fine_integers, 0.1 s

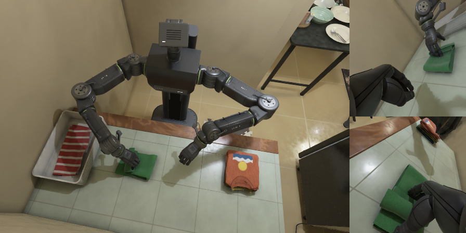R 526 -145 903, -4 -27 -96, 13 95 -27, 81, tips 13 -11 103, 18 89 104, 4 90 105, -11 90 102, -24 88 86. L 499 135 986, 22 -18 -96, -75 60 -28, 0, tips 13 -35 103, 18 -46 105, 3 -47 105, -10 -49 102, -24 -51 92. Base. Camera 760 122 1909, -46 -7 -89, -18 98 2
52599,-14479,90267,-2034,-30850,4287,8060,1267,-1051,10315,1776,8896,10428,392,8973,10533,-1092,8976,10185,-2362,8773,8583,49850,13544,98635,-12985,27034,-3972,0,1307,-3505,10292,1753,-4645,10455,327,-4747,10489,-1040,-4898,10206,-2359,-5090,9192,0,0,0

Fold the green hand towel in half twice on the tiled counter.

52595,-14492,90235,-2034,-30842,4299,8060,1271,-1063,10368,1772,8895,10444,413,8969,10534,-1087,8925,10195,-2338,8740,8567,50911,9093,97307,-11178,27642,-4951,590,1219,-3025,10423,1756,-4838,10551,328,-4907,10565,-1041,-4895,10208,-2352,-5088,9194,-17,8,-1
